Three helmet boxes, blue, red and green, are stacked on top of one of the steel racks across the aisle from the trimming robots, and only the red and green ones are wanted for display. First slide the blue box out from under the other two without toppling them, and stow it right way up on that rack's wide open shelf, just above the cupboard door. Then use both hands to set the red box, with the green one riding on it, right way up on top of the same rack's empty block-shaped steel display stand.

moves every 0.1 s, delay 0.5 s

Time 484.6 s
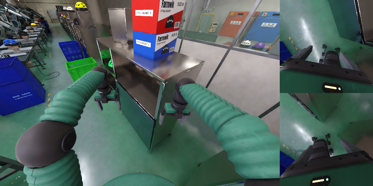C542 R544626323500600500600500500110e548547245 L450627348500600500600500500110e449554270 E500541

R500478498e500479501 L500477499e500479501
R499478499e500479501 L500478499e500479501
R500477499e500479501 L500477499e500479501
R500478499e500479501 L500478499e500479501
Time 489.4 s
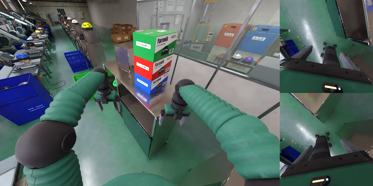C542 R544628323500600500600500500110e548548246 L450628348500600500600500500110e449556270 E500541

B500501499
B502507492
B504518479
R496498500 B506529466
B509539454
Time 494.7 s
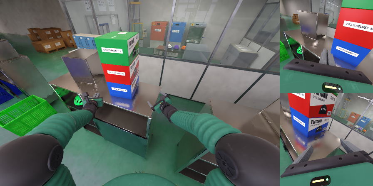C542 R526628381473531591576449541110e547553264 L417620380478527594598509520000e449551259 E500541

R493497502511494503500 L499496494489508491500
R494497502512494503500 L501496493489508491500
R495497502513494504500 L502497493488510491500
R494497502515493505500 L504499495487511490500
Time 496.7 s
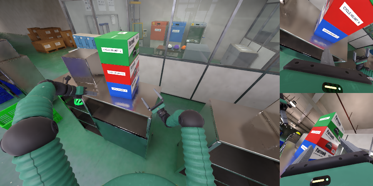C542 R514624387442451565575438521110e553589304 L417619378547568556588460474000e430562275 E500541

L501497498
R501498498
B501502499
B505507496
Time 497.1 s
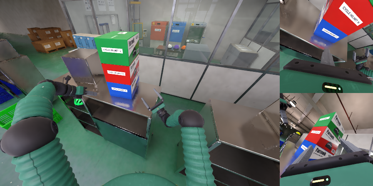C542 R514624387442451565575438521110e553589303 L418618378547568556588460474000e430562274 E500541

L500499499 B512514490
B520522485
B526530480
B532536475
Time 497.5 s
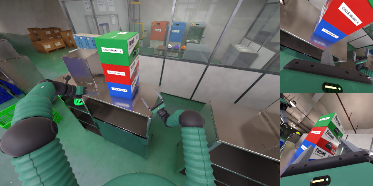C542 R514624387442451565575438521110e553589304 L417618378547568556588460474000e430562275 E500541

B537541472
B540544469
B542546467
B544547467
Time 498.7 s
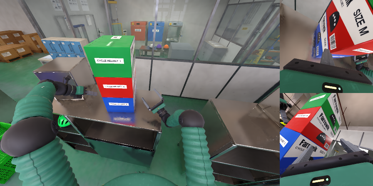C542 R514624387442451565575438521110e553589304 L418618378547568556588460474000e429562277 E500541

B507502498
B518500500
B530501501
B535502501
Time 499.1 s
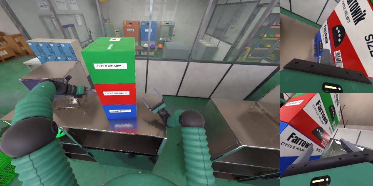C542 R516624386442451565575438521110e556589302 L419618377547568556588460474000e433561274 E500541

B529502500
B515501500
hold
hold
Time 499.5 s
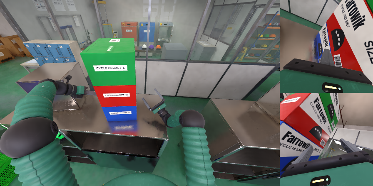C541 R515623388442450565576438520110e554590310 L419616379547568557588461474000e431562281 E500541

hold
hold
hold
hold
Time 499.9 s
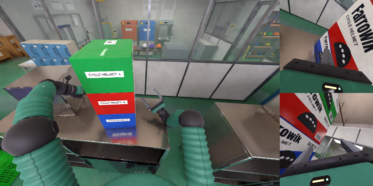C543 R514626385442452565575438522110e553589297 L418620376547569555588460475000e430561268 E500541

hold
hold
hold
hold
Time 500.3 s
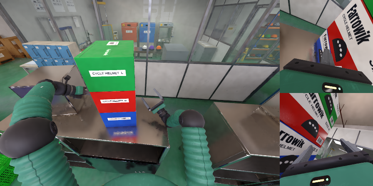C542 R514623388442451565575438520110e553589306 L418617378547568557588461474000e430562278 E500541

R492497495 L510498495
R482498496 L520499497
R477498495 L523499497
R477498493 L521498495
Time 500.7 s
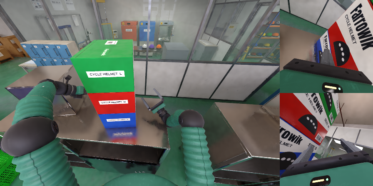C542 R514624387442451565575438521110e553589302 L418618377547568556588461474000e430562273 E500541

R478498493 L513497494
R479497495
R478498496 L501498498
R474498497
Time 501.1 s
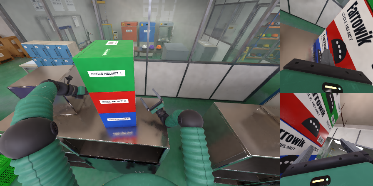C542 R509624386442451565575438521110e550588303 L422618377547568556588461474000e433559272 E500541

R474498497
R473498497
R473498496
R473498496 L501499498
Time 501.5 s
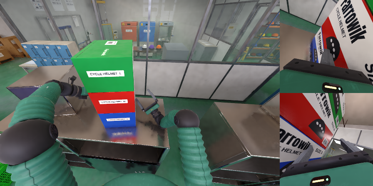C542 R499624384442451565575438520110e546588303 L426618376546568556589461475000e434558271 E500541

R474498496
R475497496501498500500
R486494496504498495500 L499500499
R497491496507497489500 L498501500
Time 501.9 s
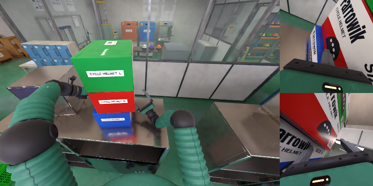C542 R490624384442451565576438520109e541588303 L426618376546568556589461475000e434558271 E500541

R504489496509497486500 L498501500
R508489496510497485500 L498501499
R509490496510497485500 L499502499
R509490496509498485500 L500504499
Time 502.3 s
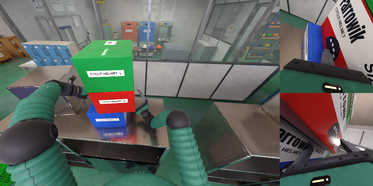C542 R481623383441451564575436520109e538589303 L426618376546568556589461475000e434558271 E500541

R509491497509499485500 L501504499
R509490497508499486500 L501505498
R507490497506499490500 L501506498
R504489498503500495500 L501508498
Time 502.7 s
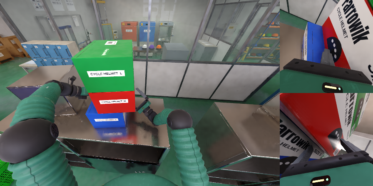C542 R483620382429457555558420513110e540584300 L425619376547568556588461474000e434559272 E500541

R502489498501500498500 L501508498
R501490498 L501507499
R501493499 L501507499
hold
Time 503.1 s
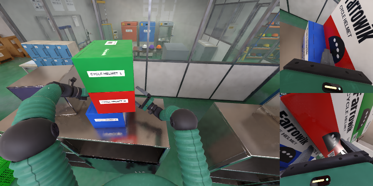C542 R486616381419467549540408504110e541579296 L425622376547568556588461474000e434559272 E500541

hold
R501496500 L494504499498497500500
R501494500 L485502499498495500500
L473501499499492501500
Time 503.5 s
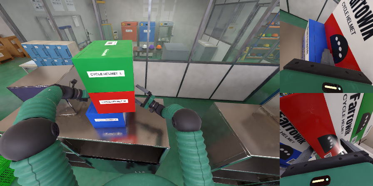C542 R487613381418469548537407502110e541576295 L425624377547567557588461474000e433559273 E500541

R498496499 L466501498499491501500
L462502497500490500500
L462502498500489500500
L461502498499489501500
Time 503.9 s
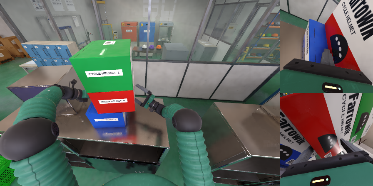C542 R486612381418469548537407502110e540576295 L422624377545568558589460477000e432559273 E500541

L463502497499489500500
L464502498499489500500
L464502498500489501500
L467502498500491501500
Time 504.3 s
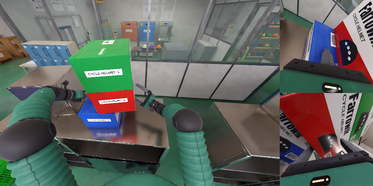C542 R486612381418469548537407502110e540576294 L409624376537567564591460489000e430560272 E500541

L472499497499493501500
L488483498
L503465499500500500500e501497495
L520457498500505500500
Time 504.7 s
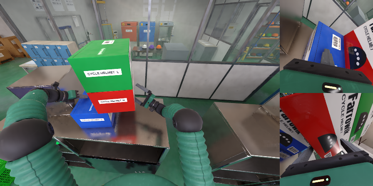C542 R486612381418469548537407502110e540576294 L395623376528568568592460503000e428561273 E500541

L531460496500509501500
L538465496500512501500
L542469497500513500500
L542471497500513499500
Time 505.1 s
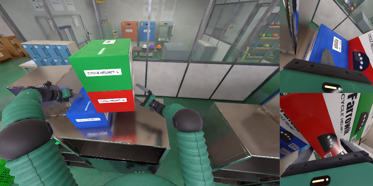C542 R487612381418469548536407502110e542575293 L390617376524568569591460508000e428561272 E500541

L542471497501514499500
L542471497501514500500
L540473497500513500500
L526482497
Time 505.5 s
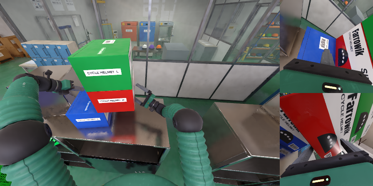C542 R487612381418469548537407502110e541575294 L404603376533569565592461494000e431559270 E500541

hold
hold
hold
hold
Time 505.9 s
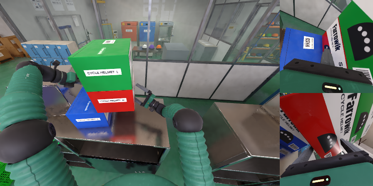C542 R487612381418469548537407502110e541575294 L421591375545569557589461476000e433559272 E500541

hold
L503499497500501500500
hold
hold
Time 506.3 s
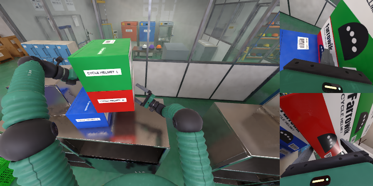C542 R487612381418469548537407502110e541575294 L422590375547568556588461474000e433559272 E500541

hold
R499497498501501501500 L506497501
R496497499501502501500 L510497505501501500500
R492497499500502501500 L512497505501502500500
R490497499 L512497503
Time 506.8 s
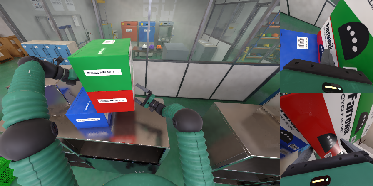C542 R487612381418469548537407502110e541575294 L423590375547568556588461474000e433560272 E500541

R487495497 L514497500
R488493496501500501500 L515498497
R492492495501499494500 L516497496
R497491494501498486500
R500493495501498481500 L515496497
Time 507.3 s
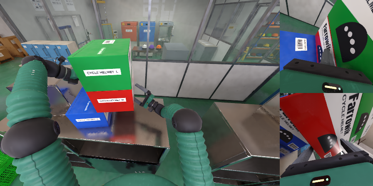C542 R485613382419470551536407501110e540575293 L425590377548568555588461472000e433561274 E500541

R500494495501498479500 L514495498
R500493496501498478500
R500492496502498477500 L513496498
R500492495502498478500 L513495498
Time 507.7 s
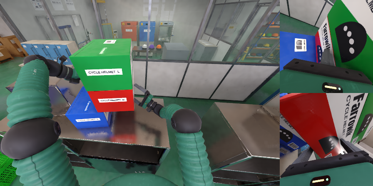C542 R485612382419474552531405501110e540572290 L426590377546569556589462474000e435559272 E500541

R500490495501498480480 L514494497
R498484495501498486500 L516492497
R498479495501498493469 L520489497
R507481495 L529491498
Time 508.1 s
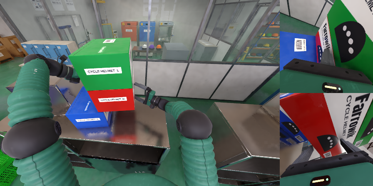C542 R488611382414496551505400501109e541565283 L426589378546569556589462474000e434560273 E500541

R517486496501498499493 L539494498
R525490495 L549495497
R530490495501498499493 L553496496
R531490495 L554496496
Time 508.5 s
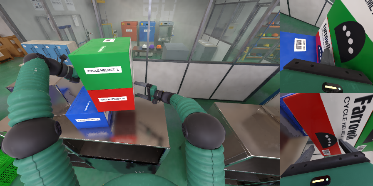C542 R492607382415514551484401500078e541561277 L427588378546569556589462474000e435560273 E500541

R530491495501498499494 L552496495
R528494496 L551498495
R527496496500499499494 L550501496
R526500496 L549505496
